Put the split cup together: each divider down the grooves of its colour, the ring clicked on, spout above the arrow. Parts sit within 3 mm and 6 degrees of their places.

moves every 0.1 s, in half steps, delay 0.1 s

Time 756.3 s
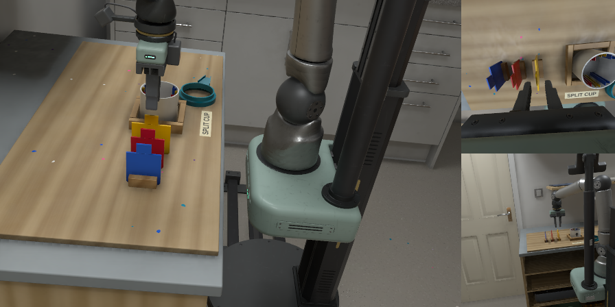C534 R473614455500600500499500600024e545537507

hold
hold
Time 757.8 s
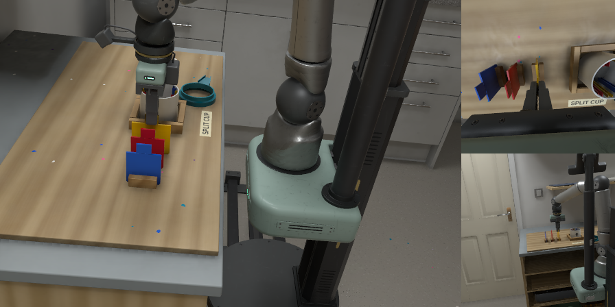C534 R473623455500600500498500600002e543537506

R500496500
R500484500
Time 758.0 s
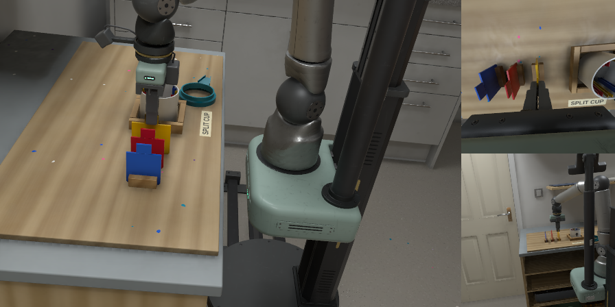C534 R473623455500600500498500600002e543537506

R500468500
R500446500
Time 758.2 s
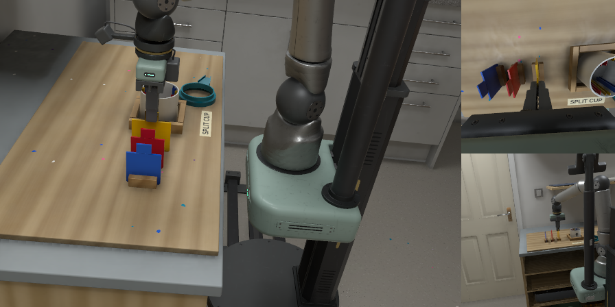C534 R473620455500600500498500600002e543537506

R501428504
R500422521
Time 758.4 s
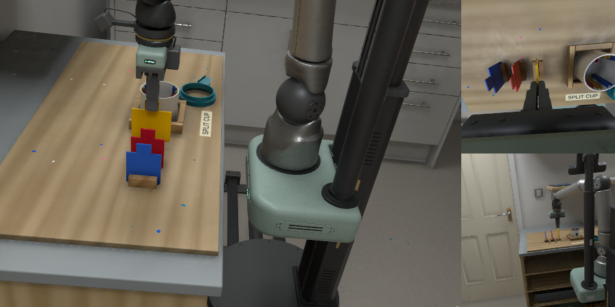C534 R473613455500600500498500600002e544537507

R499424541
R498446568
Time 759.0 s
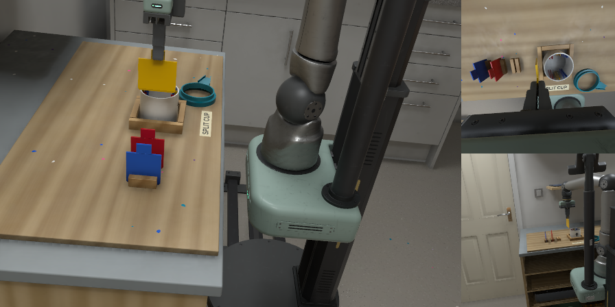C534 R473599477500600500498500600002e554536514

R498510562
R499516535
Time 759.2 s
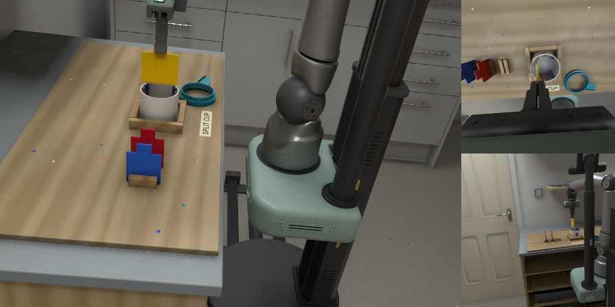C534 R473599486500600500498501600002e557536516

R499516514
R500510503
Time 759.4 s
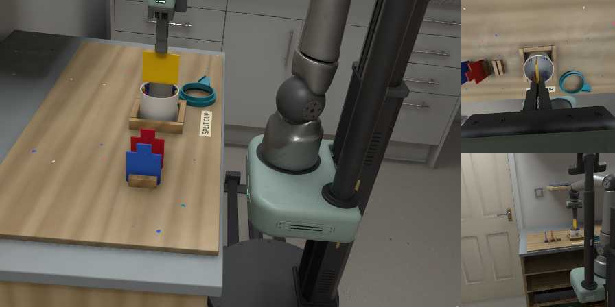C534 R473601489500600500498500600002e558537517

hold
R500500500
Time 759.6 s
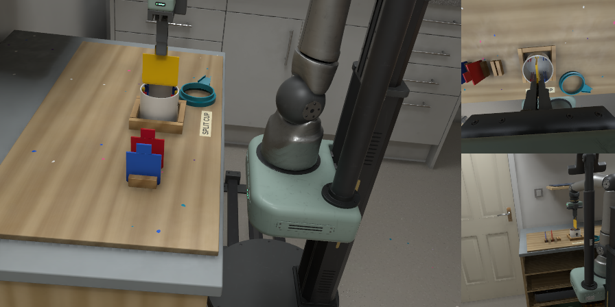C534 R473602489500600500498500600002e558537517

hold
R500502500
R500508500
R502518499
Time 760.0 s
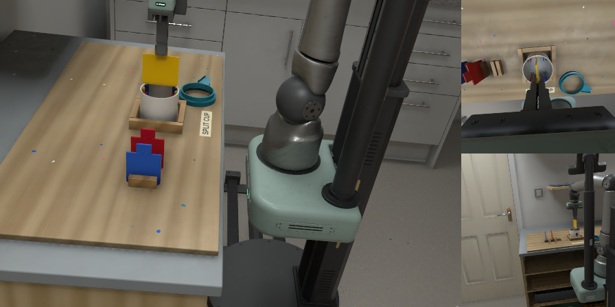C534 R473602489500600500498500600002e558537517

R502528499
R500534500
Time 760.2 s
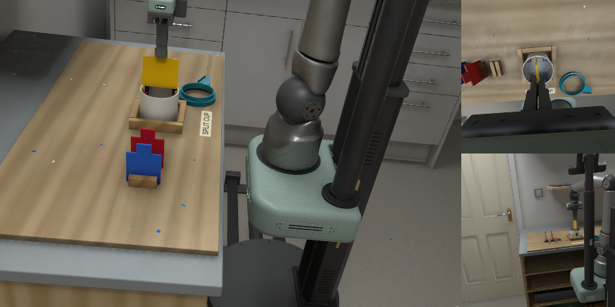C534 R473604489500600500498500600002e558537517

R500548500
R500558500
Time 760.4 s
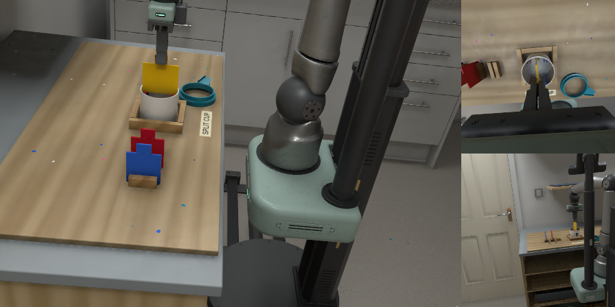C534 R473608489500600500498500600002e558537516

R500556500
R500546500
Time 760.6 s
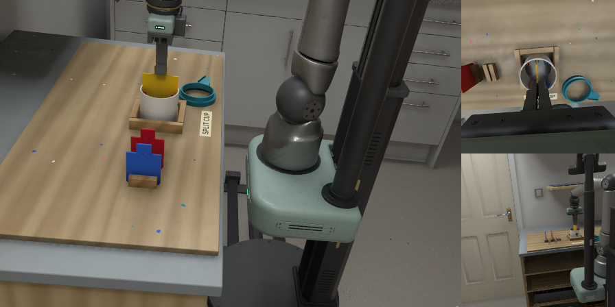C534 R473615489500600500498500600002e557536516

R500530500
R500514500
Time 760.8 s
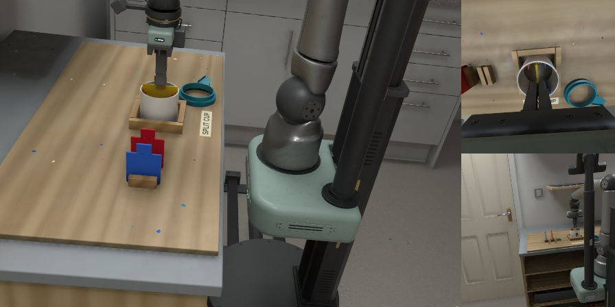C534 R473620489500600500498500600002e556536515

R500504500
hold
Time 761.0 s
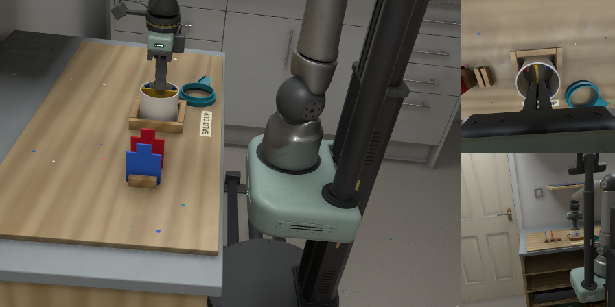C534 R473622489500600500498500600002e555536515

hold
R500502500500500500510
hold
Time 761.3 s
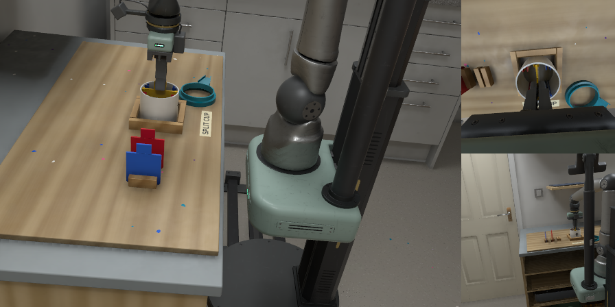C534 R473622489500600500498500600002e555536515

hold
hold
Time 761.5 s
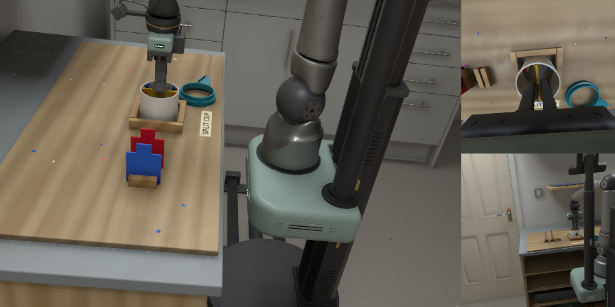C534 R473622489500600500498500600012e555536515

R500488500
R500468500
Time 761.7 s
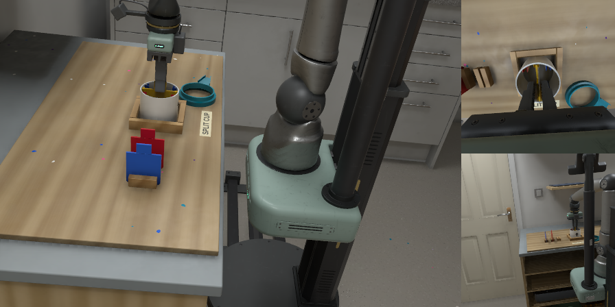C534 R473622489500600500498500600012e555536515

R499456490
R500456473
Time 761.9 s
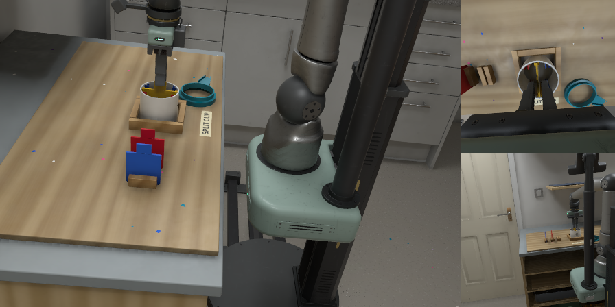C534 R473617488500600500498500600012e556536515

R501468449500500500505
R500484423
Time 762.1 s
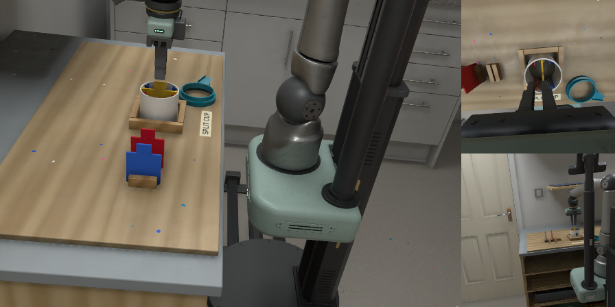C534 R473613484500600500498500600014e556536515

R501496409500502500506
R502502405
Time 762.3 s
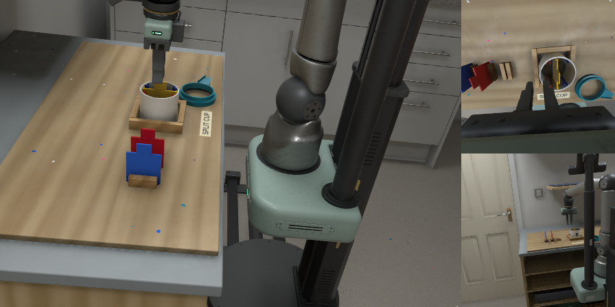C534 R473612475500600500498500600023e554536514

R502502405
R501500404
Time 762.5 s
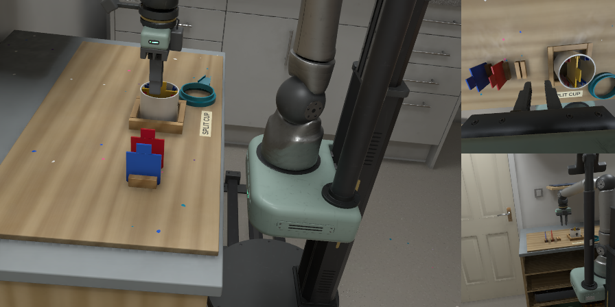C534 R473612464500600500499500600023e550536511

R501500412
R501504425
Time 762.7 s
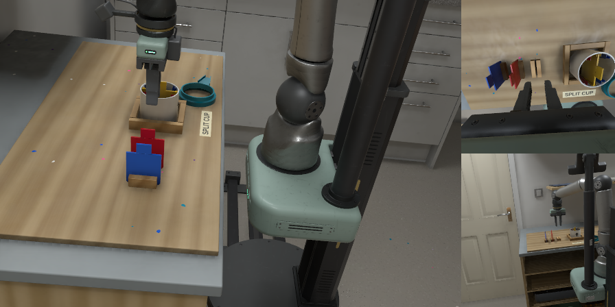C534 R473612454500600500499500600023e546537508

R503510442
R500516463
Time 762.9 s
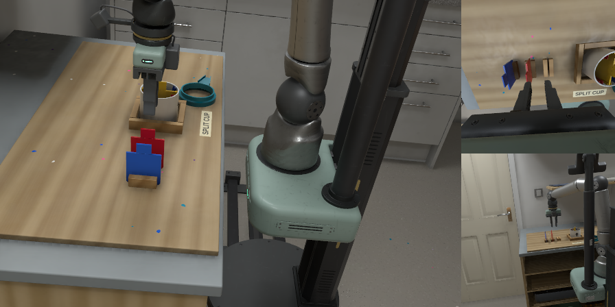C534 R473612446500600500499500600023e542537505

R500514482
hold
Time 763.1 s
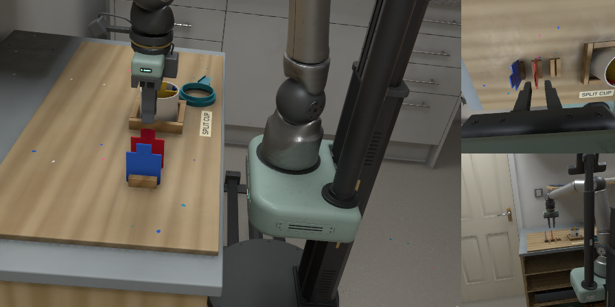C534 R473614443500600500499500600023e539538503

hold
R498500501
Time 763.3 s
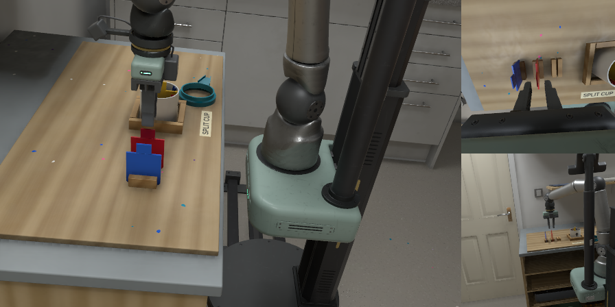C534 R474615442500600500499500600023e539538502

hold
hold
R500516500
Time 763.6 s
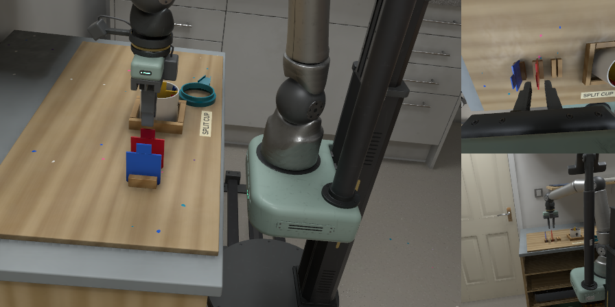C534 R473615442500600500499500600023e539538502

R500532500
R500534500
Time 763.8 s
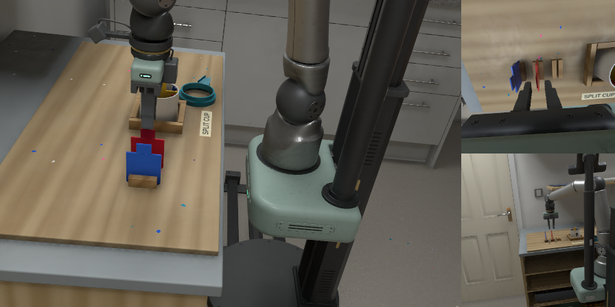C534 R473617442500600500499500600023e539538502

R500526500
R500518500
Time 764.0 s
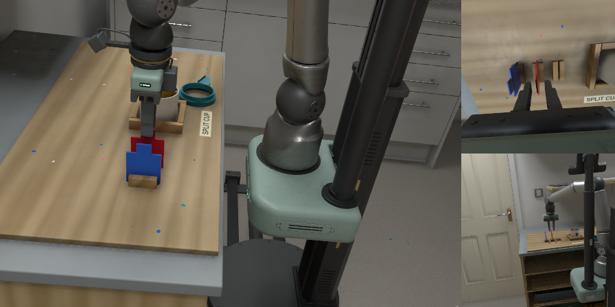C534 R473621442500600500499500600023e538538501

R500510500
hold
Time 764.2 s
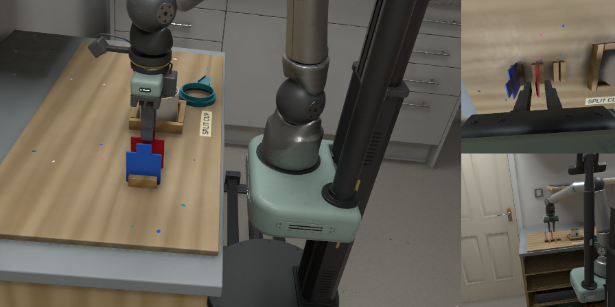C534 R473622442500600500499500600023e537538501

R500502500
R500500500500500500477
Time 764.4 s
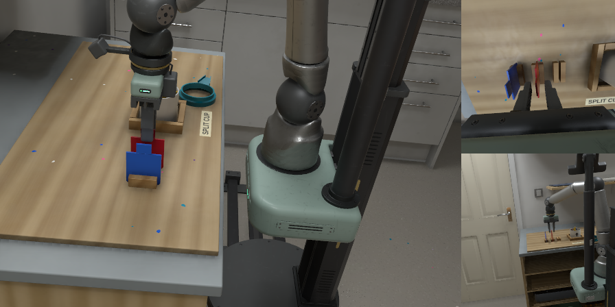C534 R473623442500600500499500600023e537538501

R500500500
hold
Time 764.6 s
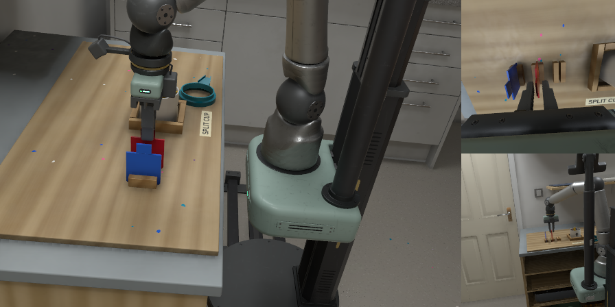C534 R473623442500600500499500600002e537538501

hold
R500498500
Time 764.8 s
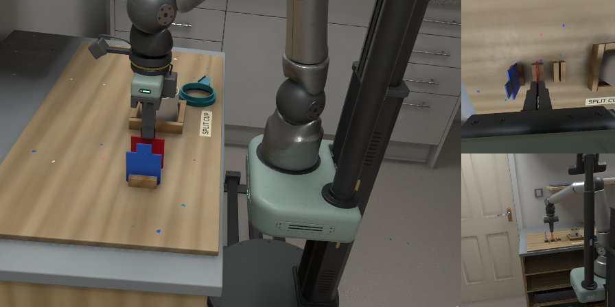C534 R473623442500600500499500600002e537538501

R500486500
R500470500
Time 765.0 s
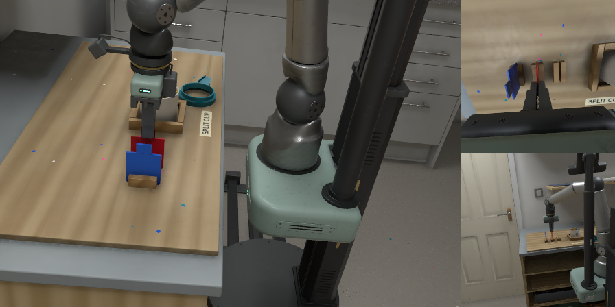C534 R473622442500600500499500600002e537538501

R500448500
R500432503
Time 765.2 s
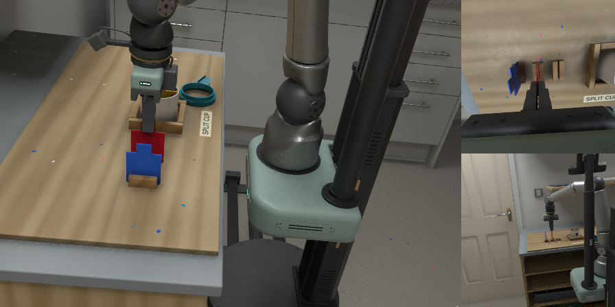C534 R473618442500600500499500600002e538538502

R500422518
R499424535
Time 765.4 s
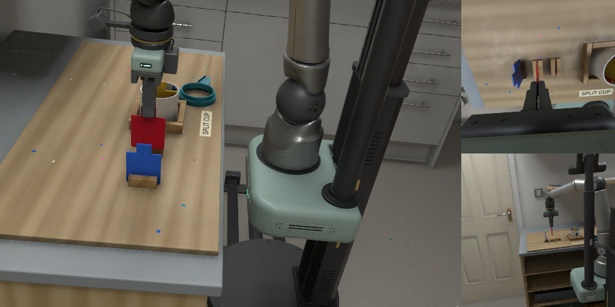C534 R473609443500600500499500600002e539538503

R500444558
R499468578
